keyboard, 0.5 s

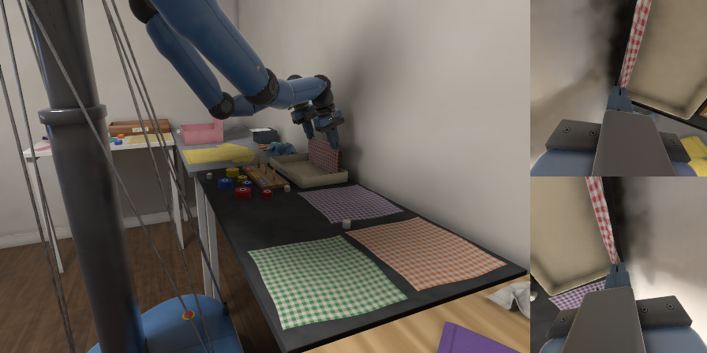R 254 251 1090, 32 94 11, 89 -34 32, 2. L 189 251 1272, 32 94 12, -88 34 -32, 2. Base. Camera 1151, 0 32 95, 100 1 0

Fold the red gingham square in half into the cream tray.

R> f1 x1 L> f1 x1
